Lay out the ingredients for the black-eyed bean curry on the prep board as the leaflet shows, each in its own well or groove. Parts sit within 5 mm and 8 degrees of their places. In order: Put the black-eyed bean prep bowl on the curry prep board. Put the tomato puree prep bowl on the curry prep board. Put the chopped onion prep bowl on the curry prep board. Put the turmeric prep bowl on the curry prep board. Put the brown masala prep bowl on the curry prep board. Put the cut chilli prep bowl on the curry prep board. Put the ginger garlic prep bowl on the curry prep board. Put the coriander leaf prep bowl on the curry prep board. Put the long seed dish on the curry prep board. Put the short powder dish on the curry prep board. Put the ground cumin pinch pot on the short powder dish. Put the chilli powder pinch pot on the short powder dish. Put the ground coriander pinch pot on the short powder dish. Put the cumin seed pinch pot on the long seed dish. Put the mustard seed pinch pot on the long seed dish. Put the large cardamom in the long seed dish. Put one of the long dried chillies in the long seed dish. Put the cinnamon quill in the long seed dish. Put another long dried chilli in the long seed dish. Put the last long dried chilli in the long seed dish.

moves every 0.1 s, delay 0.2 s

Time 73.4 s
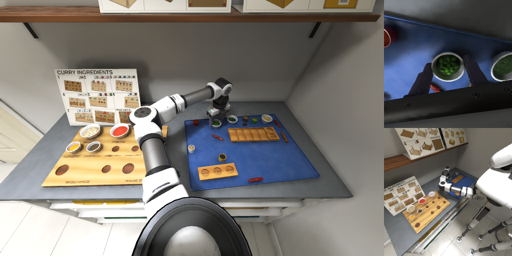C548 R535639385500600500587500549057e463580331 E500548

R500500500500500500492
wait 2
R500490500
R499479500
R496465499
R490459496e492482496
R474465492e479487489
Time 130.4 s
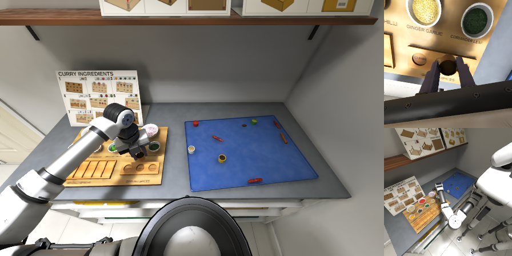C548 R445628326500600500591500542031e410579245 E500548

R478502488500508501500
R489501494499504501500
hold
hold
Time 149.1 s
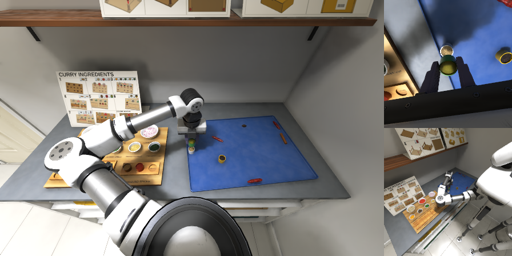C548 R499627342501600501600499500031e424579297 E500548

R448504472499499500500e480509437
R448504472
R450504473
R454504475
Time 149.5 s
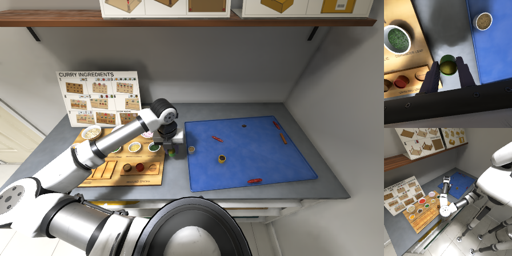C548 R477628331501600500600499501031e413582271 E500548

R465503480
R476502486
R488501493
R496500498
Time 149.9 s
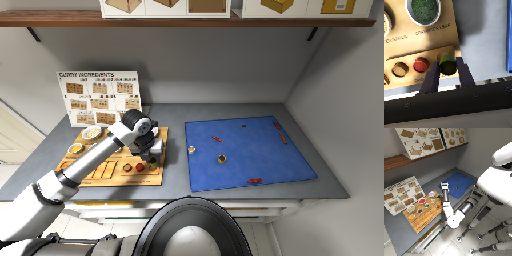C548 R460630321501600500600499501031e410584248 E500548

hold
hold
R500508501
R501515501501500500500
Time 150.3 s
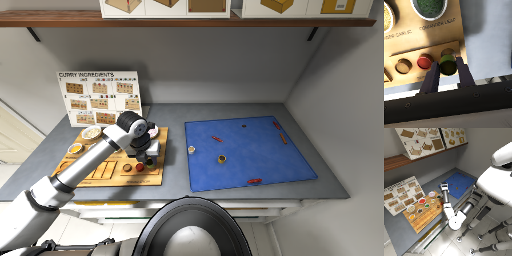C548 R458630320500600500600500501031e410584244 E500548

R501519501e501514497
R500517500
R500514500
R500510500
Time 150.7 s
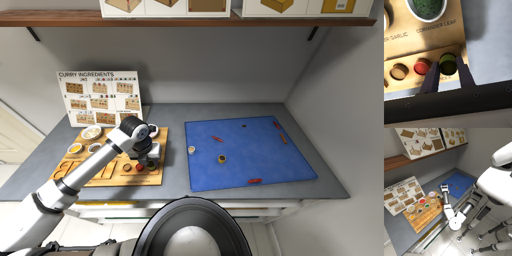C548 R459635321501600501600499501031e411586244 E500548

hold
hold
R500501500
hold
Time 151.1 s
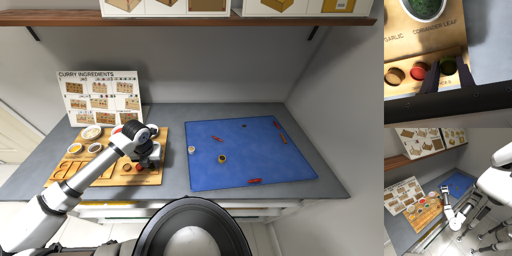C548 R459639321500600501600500501031e411589243 E500548

R500501500500500500512
hold
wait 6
R500489500500500500505
R503479502
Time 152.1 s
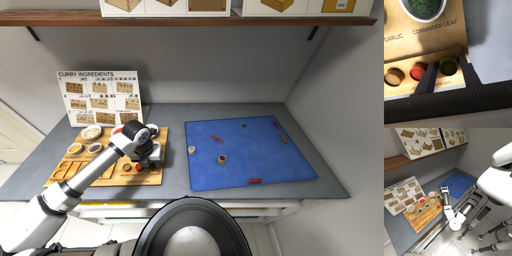C548 R459639321500600501600500501043e411589243 E500548

R516475510
R531478519
R542487526
R548496529499501500500
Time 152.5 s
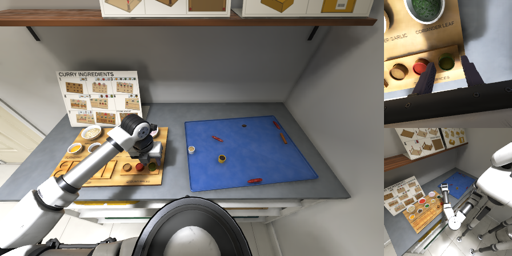C548 R461632322500600501600500501048e411585247 E500548

R550501529e513499566
R550502529e518501563
R548505528e522502558
R544507526e523501552
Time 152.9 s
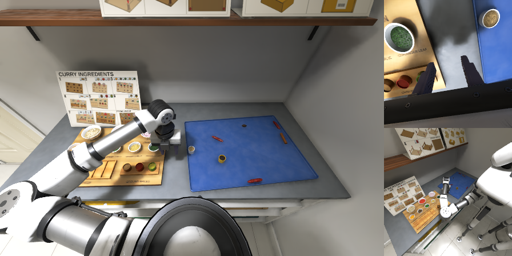C548 R480628333500600500600500500048e413581273 E500548

R534509520e521502539
R523506514e515502525
R512503507e508501512
R504503502500501500500
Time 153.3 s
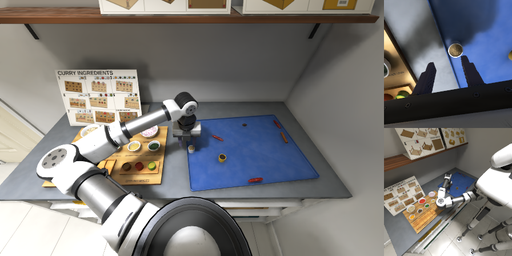C548 R498630343500600499600500500048e422581294 E500548

hold
hold
R500506499
R500513498
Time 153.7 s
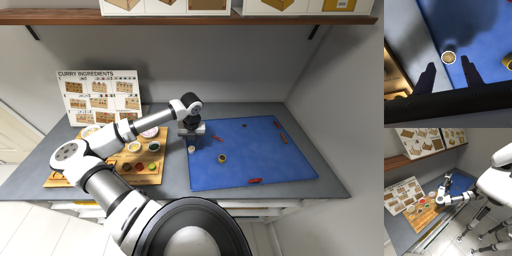C548 R501632345500600499600500500048e424582297 E500548

R500520498501500500500
R500522499
R501520500
R500515500
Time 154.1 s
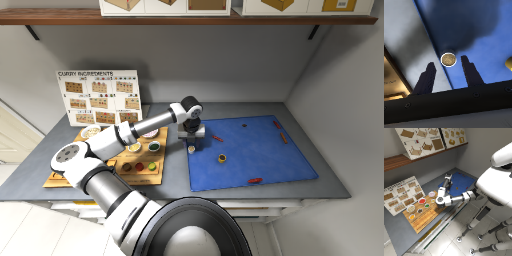C548 R501636345500600500600500500048e424584297 E500548

R500508500
hold
hold
R500500500500500500480
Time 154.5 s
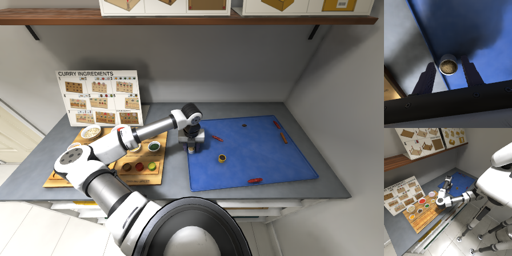C548 R501643345500600500600500500048e424587296 E500548

hold
hold
hold
R500500500500500500495
hold
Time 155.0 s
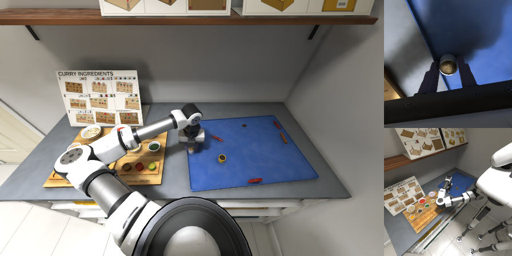C548 R501643345500600500600500500031e424587296 E500548

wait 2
R500490500
R499479500500499500500
R495465499e496486497
R488459497500497500500
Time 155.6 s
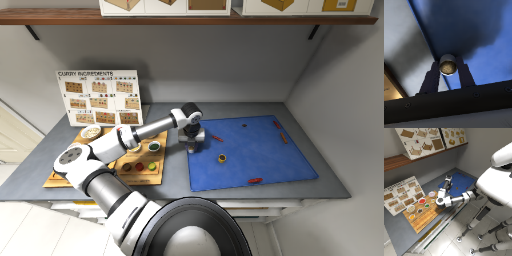C548 R501640345500600501600500500031e424586296 E500548

R472467494500494500500
R456480490500491500500
R447492488499489499500
R445497487499488500500e480492449
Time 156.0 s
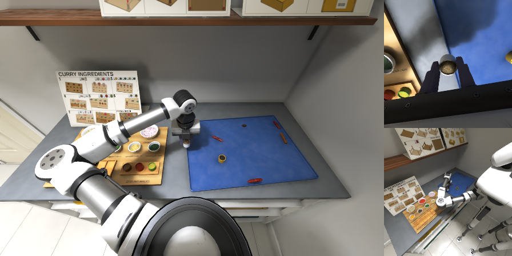C548 R493627343500600501600500506031e421580292 E500548

R445500488500488500500e484484449
R445500487500488501500
R445500487500488500500
R445500487500488500500
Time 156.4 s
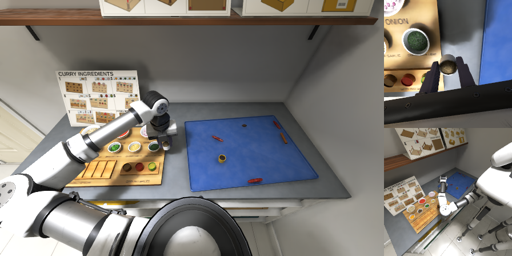C548 R470625338501600501597499523031e413577271 E500548

R445500487500488501500
R445500487499488501500
R445500487499488501500
R445500487500488500500
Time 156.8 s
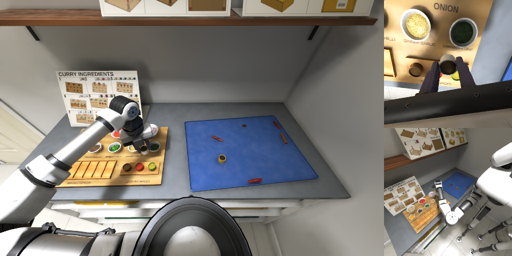C548 R447626333500600501592500539031e410576252 E500548

R446501487500489500500
R446501487500489500500
R445501487500488501500e502503482
R445501487500488501500
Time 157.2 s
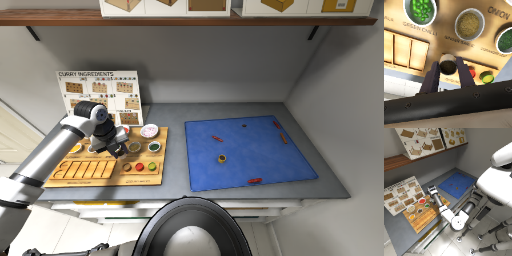C548 R425626328501600500584499554031e410576240 E500548

R446502487500488501500
R446502487500488501500
R446503487500488501500
R446503487500488500500
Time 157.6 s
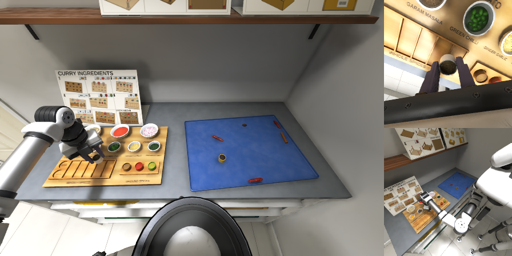C548 R402625323500600500574500568031e411576233 E500548

R446504487500489500500
R446504488500489501500
R449504488499489501500
R453504489499489501500
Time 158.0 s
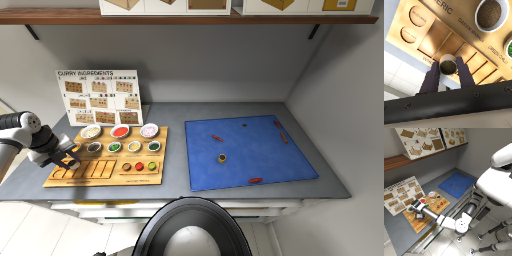C548 R379626318501600500561499579031e411576233 E500548

R464504492500492501500
R475503495500495501500
R488501498
R496500500500499500500
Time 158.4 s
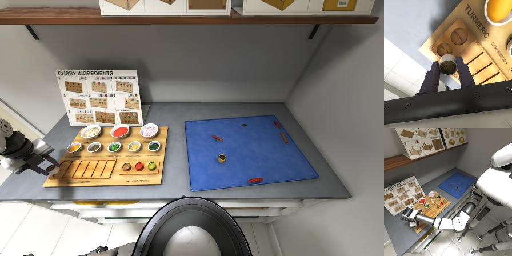C548 R361628314500600500550500587031e411575238 E500548

hold
hold
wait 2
R500507502
R500515503
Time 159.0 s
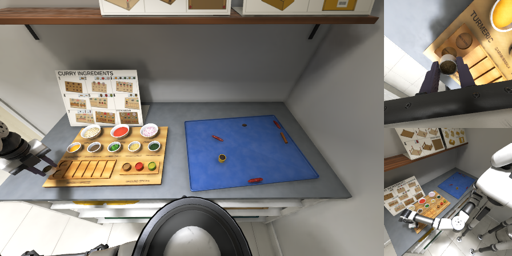C548 R359628314500600500549500587031e411575239 E500548

R500519503
R500517501
R500513500
R500509500
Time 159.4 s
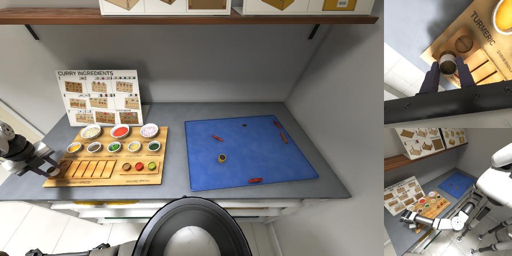C548 R359633314500600500549500587031e410577240 E500548

R500505500
hold
hold
R500501500500500500512
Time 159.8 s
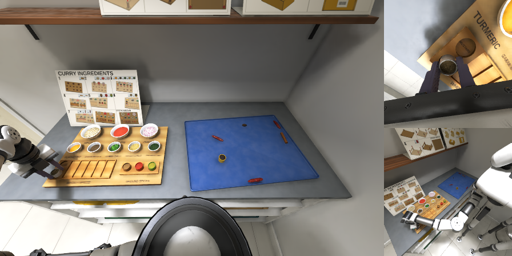C548 R359637315500600500549500587031e410579240 E500548

hold
hold
hold
hold
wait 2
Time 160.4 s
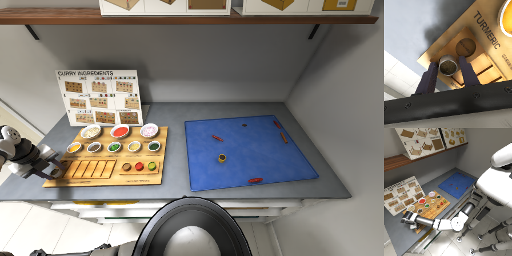C548 R359637315500600500549500587043e411580240 E500548

hold
R501490500500499500505
R505480501500497500500
R519475505500490500500
R534477509500483500500
R545485512500477501500
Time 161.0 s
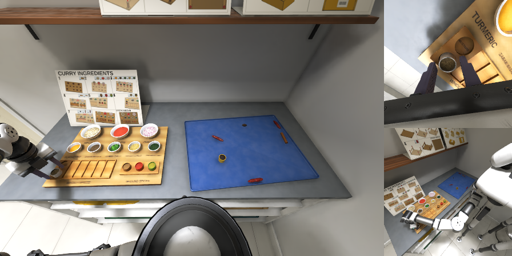C548 R360633315500600500547500588043e411578239 E500548

R552494513500473500500
R555499515500471500500
R555500514500471500500
R556500514500472500500e500504499
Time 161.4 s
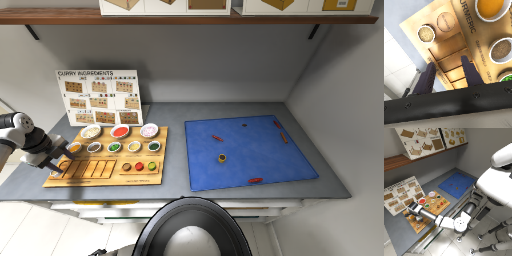C548 R377627319499600500519500598048e411575235 E500548

R556500513500471499500
R556500513500471499500
R556500512500471499500
R557500511501471500500
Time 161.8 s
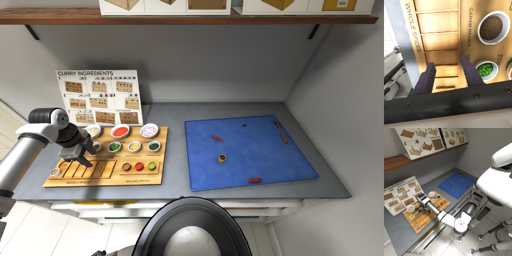C548 R400627324499600500477500597048e411575234 E500548

R557500510501471500500
R557500509500471499500
R556500508500471499500
R556500507500471500500
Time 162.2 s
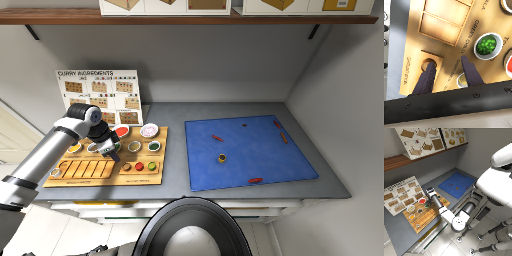C548 R424627328499600500440499580048e411575239 E500548

R557500507500471500500e499500528
R557500506500471499500
R557500506500471499500
R557500505500471500500
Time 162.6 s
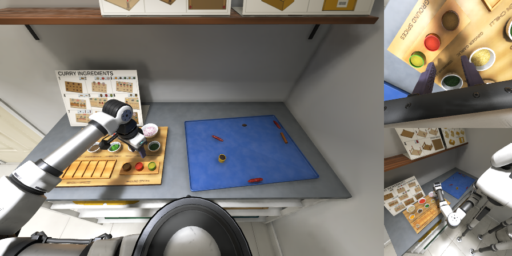C548 R448627331499600500413499549048e410573249 E500548

R557501504500471500500
R557502504501471500500
R557502504501471500500
R558502502500471499500e516499550
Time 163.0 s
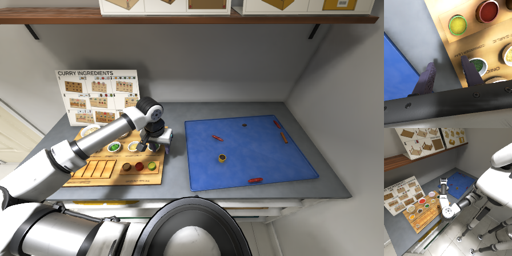C548 R471627333499600499400499509048e412571265 E500548

R558502501500471499500
R557503501500471500500
R557503501501471500500
R558503500501471500500
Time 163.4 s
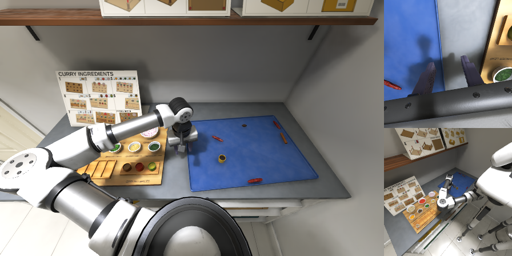C548 R495629333500600499405500469048e418571286 E500548

R557503499500471499500
R554503499500472499500
R550503498500475500500
R540502499500481500500
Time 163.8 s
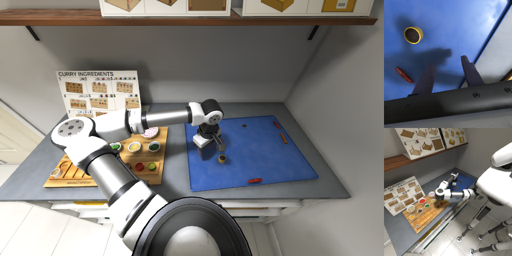C548 R519630333500600500426499433048e432568308 E500548

R527502499500486499500
R513501500
hold
R500500500500500500500
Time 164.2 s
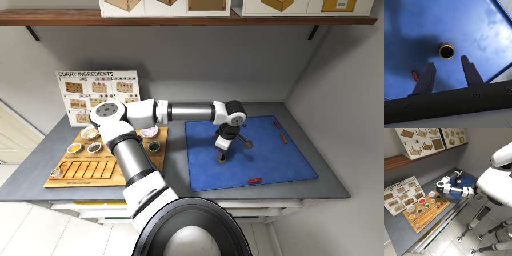C548 R535631332500600499448499415048e446567320 E500548

hold
R500501499
R500507498501500500500
R500514497
R500520497
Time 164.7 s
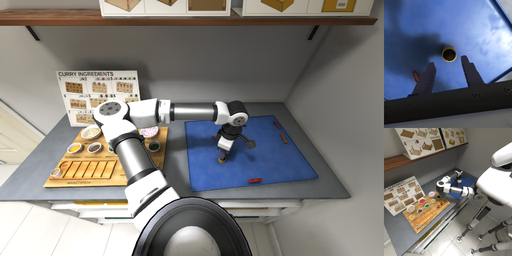C548 R536632332500600499450500413048e447567321 E500548

R500524498500500501500
R500522499
R500517500
R500509500
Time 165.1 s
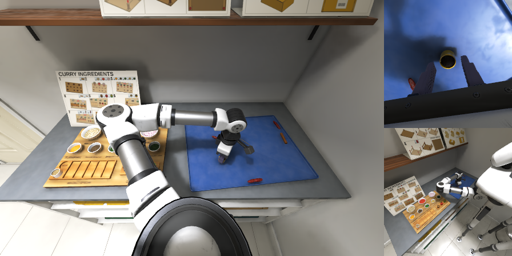C548 R536639331500600500450500413048e447571322 E500548

hold
hold
R500500500500500500480
hold
hold
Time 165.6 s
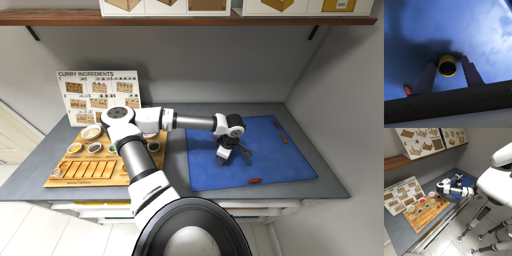C548 R537644331499600500450500413048e448573322 E500548

hold
hold
R500499500500500500495
hold
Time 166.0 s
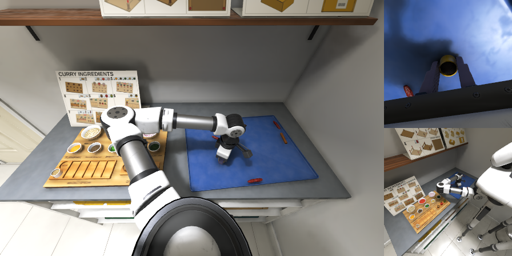C548 R537644331499600500450500413031e448573322 E500548

R500500500
hold
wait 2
R500490500
R499478500e497492497
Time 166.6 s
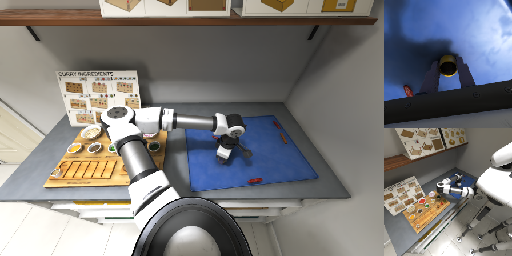C548 R537644331499600500450500413031e448573322 E500548

R496465501500499500500e493485494
R490459501500497500500e489483490
R475464503500492500500
R458477504500488500500
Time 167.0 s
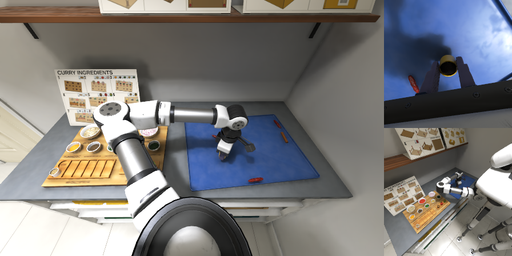C548 R535632331499600501451500413031e446568321 E500548

R447489505500485500500
R444497505499484500500
R444500505499483500500
R444500505500483501500
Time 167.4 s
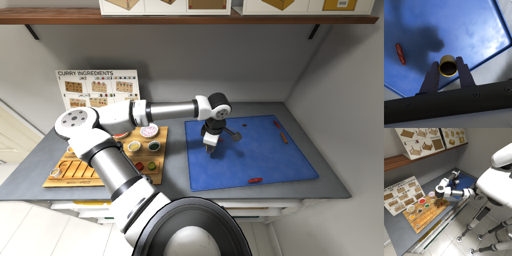C548 R518624333500600501467501406031e434563309 E500548

R443500504500483501500e473504453
R443500503500484501500
R443501502500484500500
R443501501500483500500
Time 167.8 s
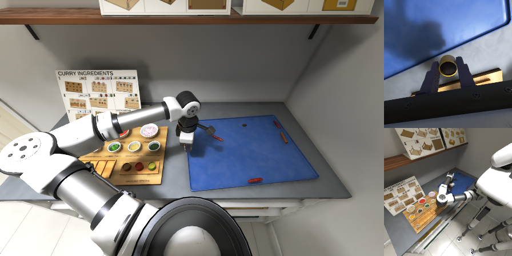C548 R495624335500600500491500400031e420564289 E500548

R444500500500483500500
R444499500500483501500
R444500499500484501500e493503463
R443500498500483501500e495504466
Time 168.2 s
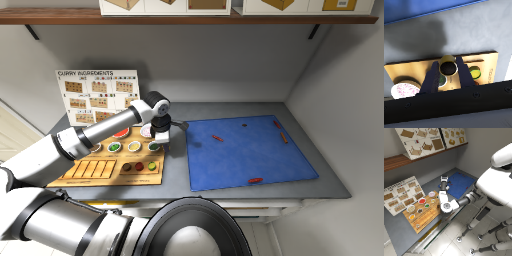C548 R471624336500600500515500401031e413565269 E500548

R443500498500483500500
R444500497500483500500
R444501497500484500500
R444501496500484501500
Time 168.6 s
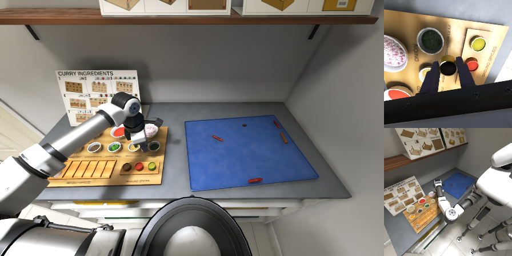C548 R448624336500600500538500408031e411566255 E500548

R444501495499483501500
R444501495500483501500
R444501494500483500500e500505489
R445502493500484500500
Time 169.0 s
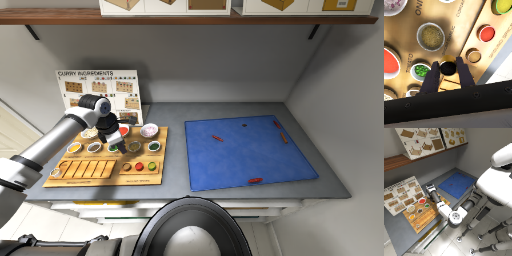C548 R425624334500600499559499420031e411566246 E500548

R445503493500484501500
R445503493500483501500
R445503492500483501500
R445503491500484501500
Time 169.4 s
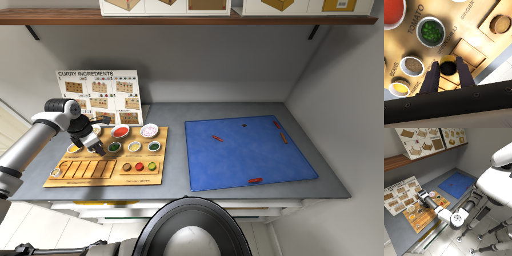C548 R401626332500600499577500436031e411568242 E500548

R445503491500484501500
R446503491500484500500
R449504490500484500500
R453504491500485501500
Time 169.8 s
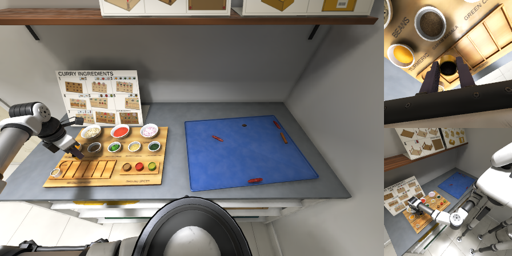C548 R378627328500600499590499456031e410569244 E500548

R463502494500489501500
R475501496500493501500
R488501498500496501500
hold
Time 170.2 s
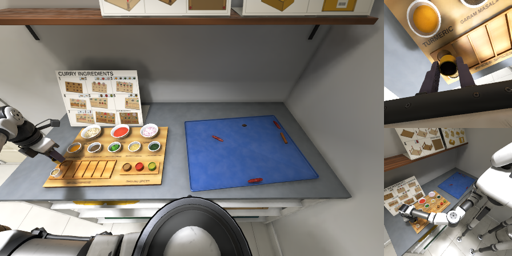C548 R360628325501600499596499473031e410570249 E500548

R500500501
hold
R500501501
R502508501
R503515502
